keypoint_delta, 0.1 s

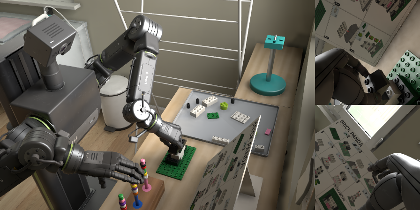R -129 569 460, 34 94 1, 94 -34 3, 81, tips 13 -10 103, 18 89 104, 3 90 105, -11 90 102, -24 88 86. L -1 765 748, 17 93 32, -90 2 43, 16, tips 14 -19 104, 14 -58 105, 5 -38 53, -9 -36 47, -18 -35 43. Base. Camera 854, -5 61 79, 100 8 0

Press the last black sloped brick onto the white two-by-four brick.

R500500500 L501507502514499496486499509t502481495i502518494m500500500r500500500l500500500 B500500500
